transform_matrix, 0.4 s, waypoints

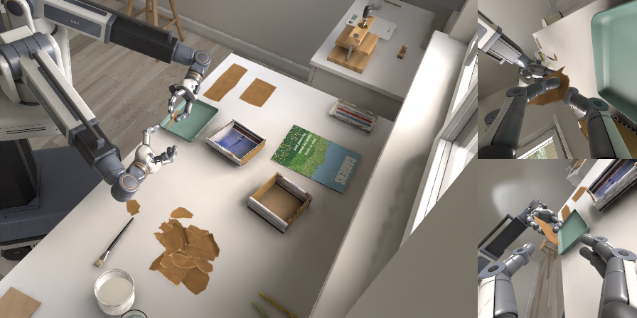R 414 -381 842, 59 80 -13, 45 -46 -77, 70, tips 0 -44 146, 12 44 147, -12 43 147. L 475 -282 836, -53 -79 -30, 52 -2 -85, 16, tips 0 6 144, 12 -4 142, -12 -49 147. Camera 252 -1340 1881, 27 60 -75, 95 -28 12
right matrix: 0.673 0.449 0.588 0.414 -0.393 -0.457 0.798 -0.381 0.627 -0.768 -0.131 0.842; gripper: 0.070; thumb: 0.000 -0.044 0.146; index: 0.012 0.044 0.147; middle: -0.012 0.043 0.147
left matrix: -0.673 0.519 -0.527 0.475 0.606 -0.021 -0.795 -0.282 -0.424 -0.854 -0.300 0.836; gripper: 0.016; thumb: 0.000 0.006 0.144; index: 0.012 -0.004 0.142; middle: -0.012 -0.049 0.147

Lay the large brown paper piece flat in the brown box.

right matrix: 0.671 0.443 0.595 0.414 -0.407 -0.451 0.794 -0.375 0.620 -0.775 -0.122 0.838; index: 0.012 0.043 0.147; middle: -0.012 0.044 0.147
left matrix: -0.499 0.661 -0.560 0.492 0.642 -0.151 -0.751 -0.286 -0.581 -0.735 -0.349 0.822; gripper: 0.001; thumb: 0.000 0.004 0.142; index: 0.012 0.002 0.139
